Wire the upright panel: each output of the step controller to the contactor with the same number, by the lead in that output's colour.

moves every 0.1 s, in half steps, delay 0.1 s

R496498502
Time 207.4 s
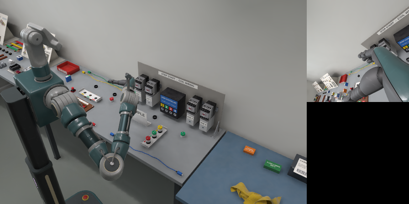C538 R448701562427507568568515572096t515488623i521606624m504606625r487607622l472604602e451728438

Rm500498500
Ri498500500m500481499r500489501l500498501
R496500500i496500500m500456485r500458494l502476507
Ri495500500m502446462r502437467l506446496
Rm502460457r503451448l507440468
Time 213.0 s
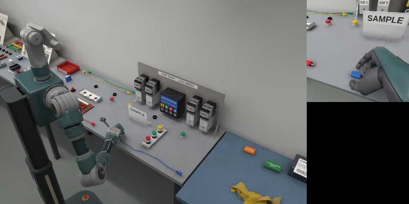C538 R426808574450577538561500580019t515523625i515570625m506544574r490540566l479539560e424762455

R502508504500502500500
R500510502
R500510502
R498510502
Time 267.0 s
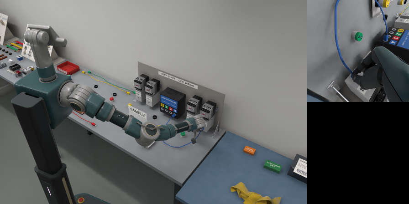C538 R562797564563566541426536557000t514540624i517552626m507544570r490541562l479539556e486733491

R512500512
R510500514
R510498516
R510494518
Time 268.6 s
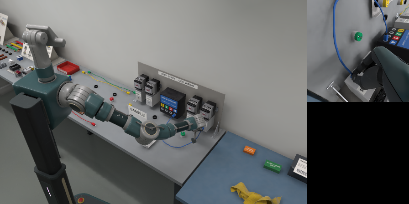C538 R562797565563567540426536556000t515539624i517549625m507544570r490541562l479540556e486733494

hold
hold
hold
Rt500510497i502490496
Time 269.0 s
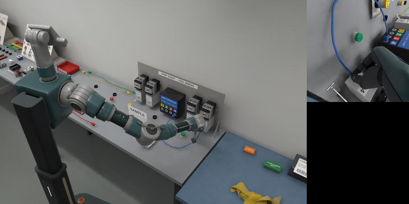C538 R562798565562567540425535556000t516539624i517550625m507544570r490541562l479540556e486733492

Rt500511496i502488495m500500499l500500499
hold
R502498504t500513495i502486494r500500499
R498498500i503485494m500500499
R498498498t501509497i502491497m499500500r499500500
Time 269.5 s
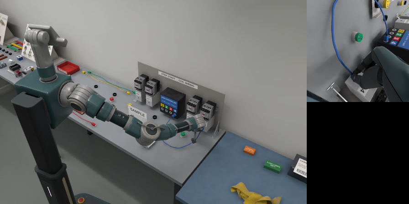C538 R562798565562567540425535556000t515539624i517550625m507544569r490541562l479540556e486733492

Rt500498499i500504499m500500503r500500502l500500502
Rt500490500i498514500m500500505r500501503
Rt499488501i498515500r500500502
Rt499489501i498514500r500500502l500500502
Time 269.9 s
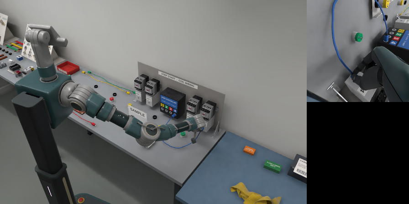C538 R562798565562567540425536556000t516537623i517554625m506544572r490541563l478539557e486733491

Rt500496500i499507500
Ri499501500
Ri500498500r500499501l501500501
R498500496502500498500
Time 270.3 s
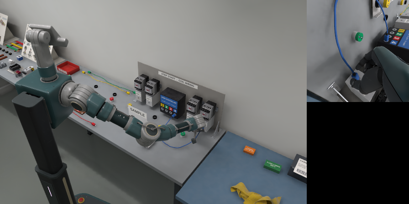C538 R562798565562567540425536556013t515528624i515567625m506544574r490541565l478539559e486733491

R500504492t500502500
R500506494502500498500t500504500i500496500
hold
Rt500503500i500496500
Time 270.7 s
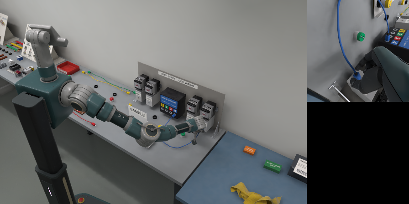C538 R563799564563566541426536557009t515530624i515565625m506544574r490540566l479539560e485734491

R496496498t500503500i501496500
Rt500503500i501496500
Rt500503500i501496500
Rt500503500i499500500
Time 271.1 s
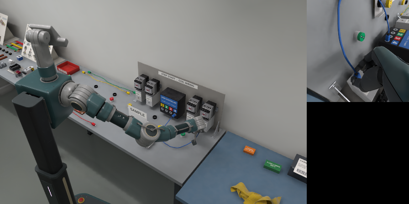C538 R563799564563566541426536557003t515534624i516560626m506544574r490540566l479539560e485734490

Rt499503500i499501500
Rt500503500
Rt500504500
hold
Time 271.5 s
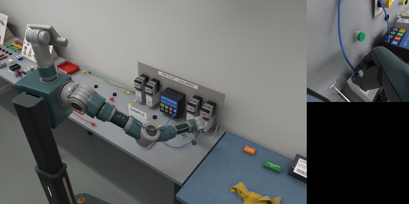C538 R563799564563566541426536557000t515537624i515560626m506544574r490540566l479539560e485734490

Rt500503500
Rt500504500
Rt500503499i501495499
Rt501513495i502485495m500500498r500500498l500500498
Rt502517493i504480493m500500497r500500497
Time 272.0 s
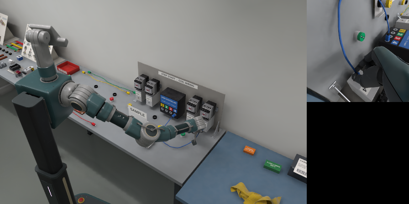C538 R563799564563566541426536557000t515541624i516560626m506544574r490540566l479539559e485734490

Rt502518493m500500497r500500497l501500497
Ri503481492m500500497r500500497
Rt501519492i501480492m500500497r500500497l501501498
Rm500500497r500500497l500500498
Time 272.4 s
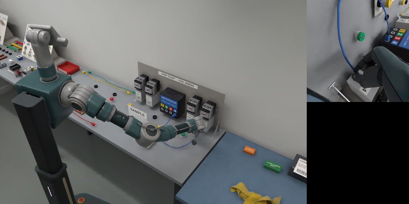C538 R563799564563566541426536557000t516542624i517558625m506544570r490540562l479539556e485734491

Rt503520491i504479491m500500497r500500497l500500498
Rt503521491i504478491m500500497l500500498
R496494504t503522490i504477490m500500497r500501497l500501498
R496492506t503523490m500500497l500501498
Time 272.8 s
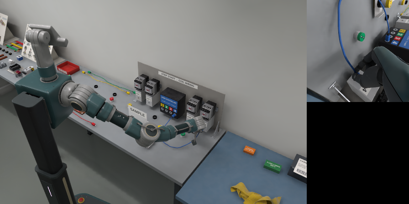C538 R563799564563566541426536557000t516541624i518557626m506544566r490540558l479540553e485734491

R498492508t502524489i503476489l500501498
R502492510t502527487i503473487m500501498r500501499
R504492510t502529485i504471484l500501499
R508492512t503531484i506469484r499501499
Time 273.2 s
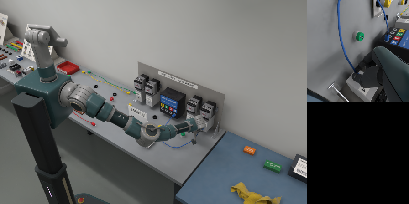C538 R563798564563566541426536557000t515542624i516557625m506545563r490541557l478541551e486734491

R510492512r499501499
R510488510t503530484r500502499
R510490512
R512494512
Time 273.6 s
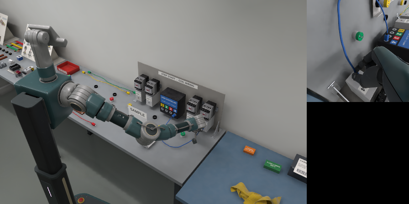C538 R563798564562567541425536556000t516542624i517557626m506545563r490543556l478542551e486733492

R510496516
R508496518
R506494520
R506488520
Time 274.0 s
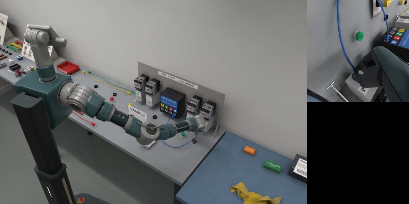C538 R563798565562567541425536556000t517542624i517557626m506545563r490543555l478542551e486734493

R510488518504502498500
R514488518
R516490516
R520492516
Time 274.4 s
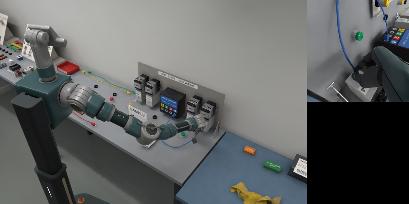C538 R563798565562567541425535556000t517542624i517558626m506545563r490544555l478542551e486734494

R520488518
R516484522
R514484524
R514486526
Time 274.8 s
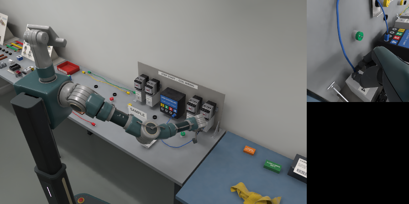C538 R563798565562568540425535556000t517543624i518558626m506545563r490544555l478542551e486734495

R514490528
R516494528
R518492526
R520488526
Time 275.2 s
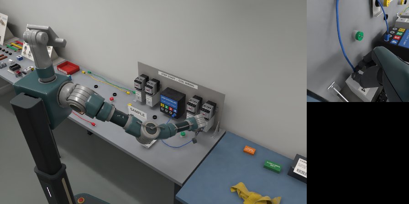C538 R563798565562567540425535556000t517542624i518557626m506545563r490544555l478542551e486734496

R522488526
hold
R500502504500500500500 B500500500
hold
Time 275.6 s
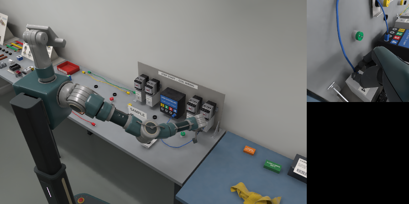C538 R563798565561568540425535555000t517542624i518557626m506545563r490544555l478542551e486734497

hold
hold
hold
hold
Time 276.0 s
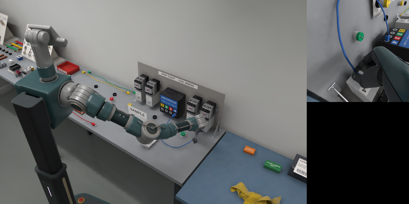C538 R563799565561568540424535555000t517542624i517557626m506545563r490544555l478542551e486733495

R500498506
R496498502i505470484
Rt501520490i503478489m500500502r499499502l500499501
R496498502t500502498i501494497m500499505r500498506l501499503
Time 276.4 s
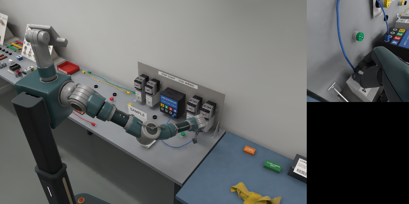C538 R563799565561568540425535555000t516542624i517557626m506545563r490543556l478542551e486734494

Rt499489501i499506500m500497509r500499506l501497506
Rt498487501i497508500m500498508r500498507l501498507
Rt498487501i497509501m500500503r500499505
Rt499494500i498504500m500500502r500499503
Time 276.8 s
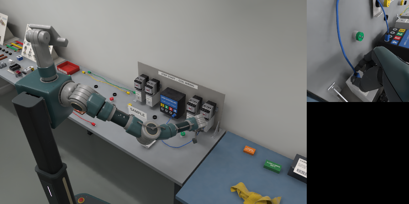C538 R563799565561568540425535555007t515531624i516563625m507542572r490541564l479539558e486734494

Rt500499500i499500500m500501502r500500502l500500501
R494496496
R484486492500506500500t500501500
R470474491502514502500
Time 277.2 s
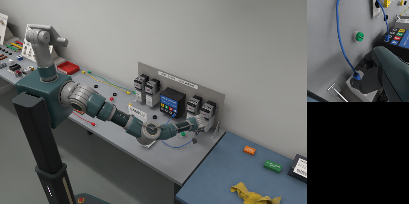C538 R563798565562568540425535556011t515528624i515565625m507543574r490540566l479539559e486734493

R454460497502520502500
R442450507504524502500t500498500i500503500
R434440521506528504500t500495500i500505500
R433436531506532504500
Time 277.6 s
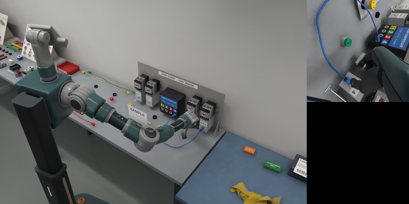C538 R552790564566568531434532568013t515527624i515566625m507544574r490541566l479539559e485728478

R435432537506534504500i500503500
R435430537508534504500
R437430533508534506500
R442432529508534506500e498502496
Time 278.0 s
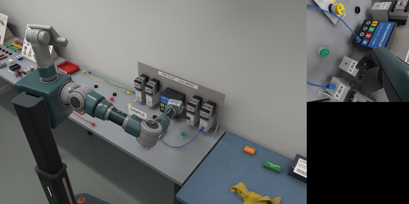C538 R539775571570569518452527584018t515524624i515570625m507544574r490541566l479539559e488713471

R450434525508534502500e492530502
R456438521508534502500
R466452517508530502500
R476472512506526500500
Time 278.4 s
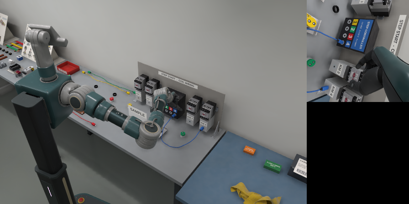C538 R529761576571570504474521594018t515524624i515570625m507544574r490541566l479539559e487716472

R488492508504520500500
R498506504504512500500
R500508502502506500500
hold
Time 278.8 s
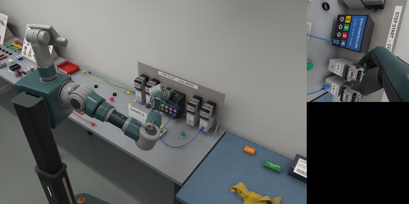C538 R527760578571570497486518597018t515524624i515570625m507544574r490541566l479539559e486723475

hold
hold
B500502500
B502509500
B503518500
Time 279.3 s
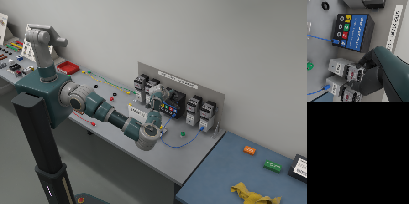C538 R527761578571570497486518597018t515524624i515570625m507544574r490541566l479539559e486723476

B505528500
B507537501
B509546501
B510552501
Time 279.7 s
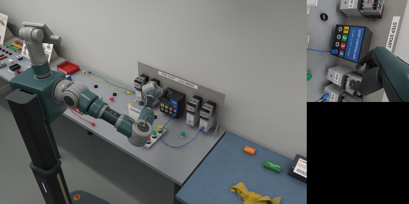C538 R516760586571570497486518597018t515524624i515570625m507544574r490541566l479539559e477723482

B510557500
B511561500
B512565500
B512567501
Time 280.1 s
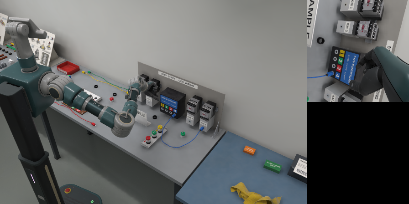C538 R495760601571570497486518597018t515524624i515570625m507544574r490541566l479539559e457723497

B512567501
B512566501
B512564500
B511560501
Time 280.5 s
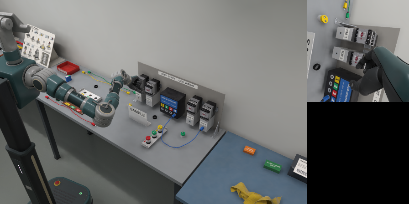C538 R470760619571570498486518597018t515524624i515570625m507544574r490541566l479539559e433723515

B510555501
B509549501
B508542500
B507534500
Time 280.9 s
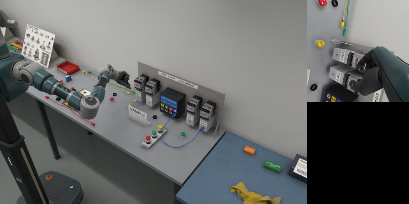C538 R450760634571570498485518597018t515524624i515570625m507544574r490541566l479539559e412723529

B505525500
B503516500
B501507500
hold
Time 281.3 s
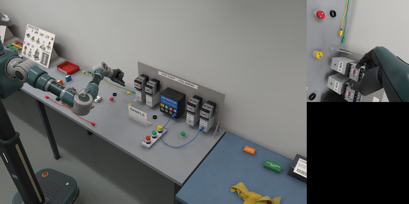C538 R442760640571570498486518597018t515524624i515570625m507544574r490541566l479539559e402723536

hold
hold
hold
hold
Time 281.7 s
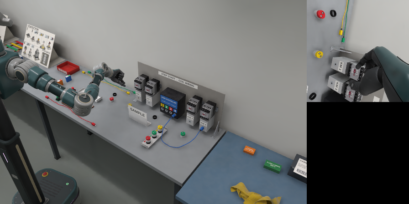C538 R443761639571570498485518597018t515524624i515570625m507544574r490541566l479539559e402723537

hold
hold
hold
R498502500
R496512500e500514500
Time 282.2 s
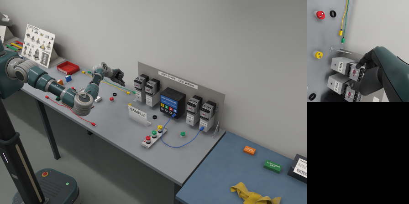C538 R443760639571570498485518597018t515524624i515570625m507544574r490541566l479539559e402723537

R496530500e500530498
R498544498e498542498
R498548498e498544498
R496544498e500542498
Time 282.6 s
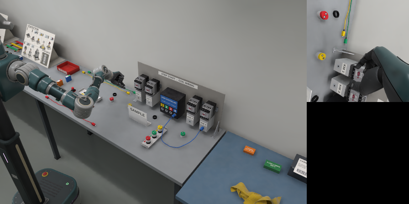C538 R443767639571570498485518597018t515524624i515570625m507544574r490541566l479539559e402729537

R496542500e500542498
R498538500e500542500
R498534500e500538500
R496524500e502530498
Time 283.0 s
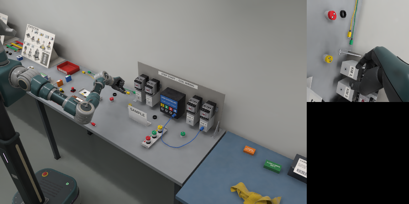C538 R442777639571570498485518597018t515524624i515570625m507544574r490541566l479539559e402738537

Re504514498
hold
hold
hold
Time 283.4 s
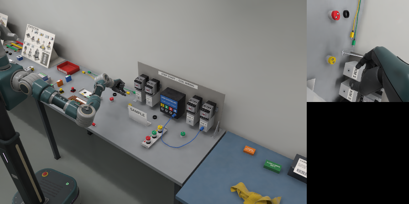C538 R442780639571570498485518597018t515524624i515570625m507544574r490541566l479539559e402742537

R498500498
R498498500500502500500
R496496508502506500500
R496502520504512500500
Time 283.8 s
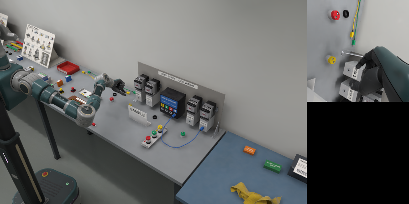C538 R442780640571570497487518598018t515524624i515570625m507544574r490541566l479539559e402742537

R497526534504520500500
R495550546506526500500
R493566560506530498500
R493570568506534498500
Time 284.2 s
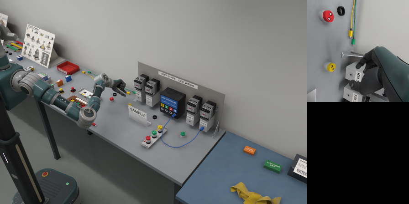C538 R442787648570571488502514599018t515524624i515570625m507544574r490541566l479539559e400754547

R489566574508534498500
R487558578508534496500
R485544582508534496500
R483532588508534496500
